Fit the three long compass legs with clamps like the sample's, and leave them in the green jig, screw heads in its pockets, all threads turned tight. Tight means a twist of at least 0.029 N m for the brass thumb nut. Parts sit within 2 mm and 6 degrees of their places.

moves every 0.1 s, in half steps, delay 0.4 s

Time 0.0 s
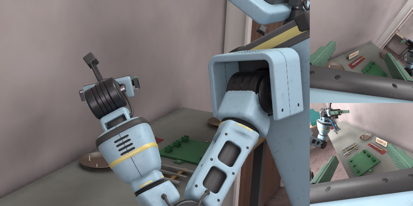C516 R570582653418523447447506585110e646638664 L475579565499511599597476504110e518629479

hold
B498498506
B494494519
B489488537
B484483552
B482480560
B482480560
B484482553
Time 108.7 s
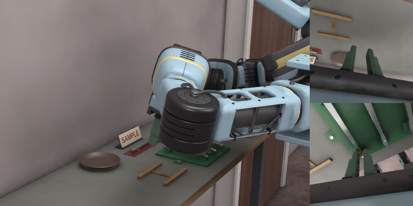C516 R541636596500600500582500558010e579592662 L504611549474596511446495416024e516569465

hold
hold
R501504502502500499510
R501504502500500500506
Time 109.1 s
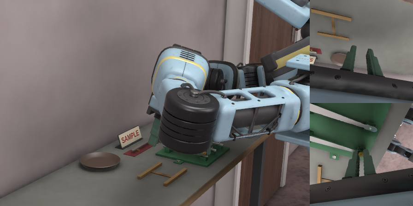C516 R541636596500600500600500500010e579596661 L504611549474596511446495416024e516569465

hold
hold
R499498498500474500500e495474504
R500496500500428500500e493452510
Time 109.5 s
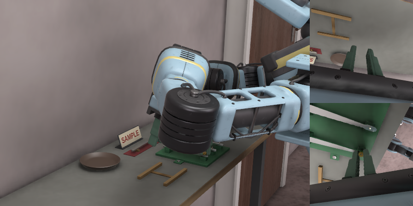C516 R541636596500600501600500499014e579596661 L504611549474596511446495416024e516569465

R500494500500396500500
R500498500499386498500
R500500500499386498500
R500500500500386500500
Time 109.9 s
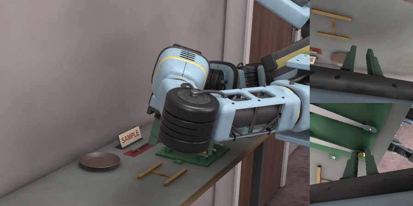C516 R541637596500600500600500507016e579594662 L504611549474596511446495416024e516569465

R500500500500384500500
R500500500500384500500
R500500500500384500500
R500500500500384500500
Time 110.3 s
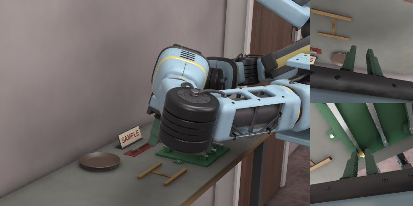C516 R541636596500600500565500576016e578588663 L504611549474596511446495416024e516569465

R500500500499384498500
R500498500499384498500
R498498501500384500500
R500500500500386500500
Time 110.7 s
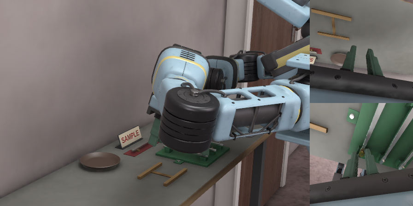C516 R541636596500600501484499599016e578585664 L504611549474596511446495416024e516569465

R500500500500386500500
R499500498499386498500
R500500500499384498500e498484501
R500500500500384500500
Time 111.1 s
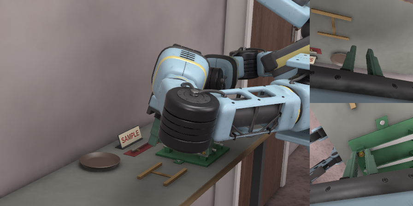C516 R541636596500600501414500552016e578582664 L504611549474596511446495416024e516569465

R500500500500386500500
R500502500500386500500
R500502500500384500500
R500500500499384498500
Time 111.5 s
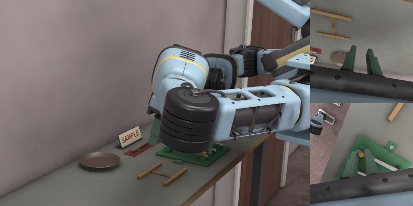C516 R541636596500600500405501468016e577580664 L504611549474596511446495416024e516569465

R500500500499386498500
R500500500500386500500
R500500500500386500500
R500500500500386500500
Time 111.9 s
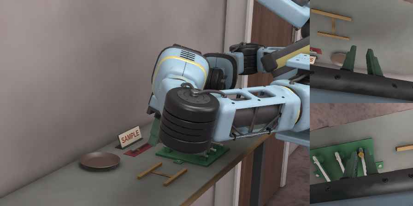C516 R541636596500600501462500407016e577578664 L504611549474596511446495416024e516569465

R500500500500410500500
R500500500500456500500
hold
hold
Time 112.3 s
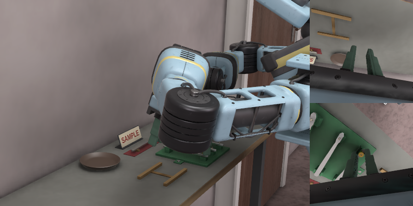C516 R541636596500600500545500411016e577577664 L504611549474596511446495416024e516569465

R500500500500500500483
hold
hold
hold
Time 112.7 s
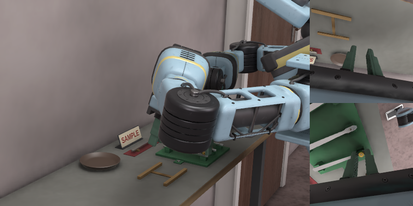C516 R541636596500600500577500436016e577577664 L504611549474596511446495416024e516569465

R500500500500508500500
R500502500500548500500
R500504500500590500500e499500498
R500506500500612500500
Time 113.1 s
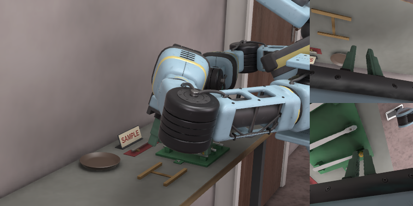C516 R541636596500600500577500436010e577577664 L504611549474596511446495416024e516569465

R500506500500616500500
R500506500500616500500
R500506500500616500500
R500506500500616500500
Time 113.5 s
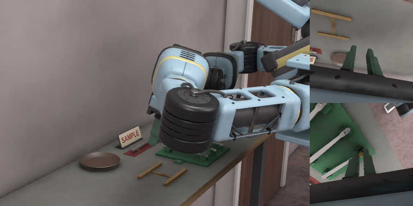C516 R541636596500600500551500414010e577577664 L504611549474596511446495416024e516569465

R500506500500616500500
R500506500500616500500
R500506500500614500500
R500506500500614500500
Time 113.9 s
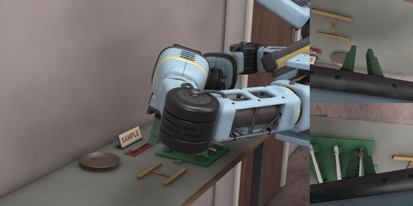C516 R541636596500600500468500405010e577578664 L504611549474596511446495416024e516569465

R500506500500616500500
R500506500500616500500
R500508500500616500500
R500508500500616500500
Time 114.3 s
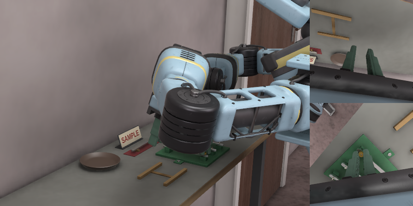C516 R541636596500600500407500462010e577580664 L504611549474596511446495416024e516569465

R500508500500616500500
R500508500500616500500
R500508500500616500500
R500508500502616499500
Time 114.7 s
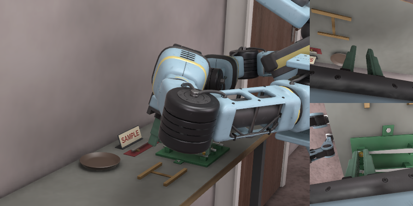C516 R541636596500600500411500546010e578583664 L504611549474596511446495416024e516569465

R500508500502616499500
R500508500501618502500e503510500
R500508500501614502500e503512500
R500508500500616500500
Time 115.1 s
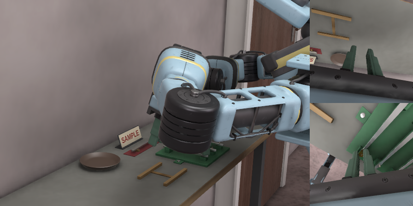C516 R541636596500600500477500597010e578586664 L504611549474596511446495416024e516569465

R501508502500616500500
R501506502500616500500
R501504502500608500500
R501504502500568497500
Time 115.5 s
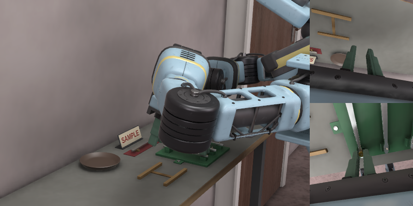C516 R541636596499600500559500581010e578588663 L504611549474596511446495416024e516569465

R500504500500526497500
hold
hold
R501504502500500500510
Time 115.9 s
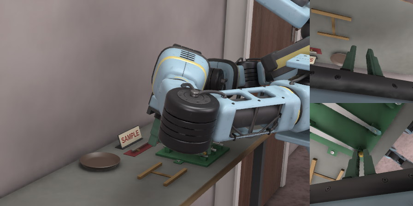C516 R541636596499600500599501510010e579592663 L504611549474596511446495416024e516569465

R501504502500500500506
R500502500500492500500
R500498500500452500500
R500494500500408500500
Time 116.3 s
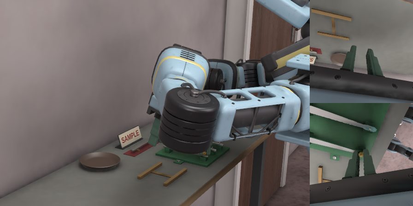C516 R541636596500600500600500499010e579593662 L504611549474596511446495416024e516569465

R500496500500388500500
R500498500500386500500
R500500500500384500500
R500500500499386498500
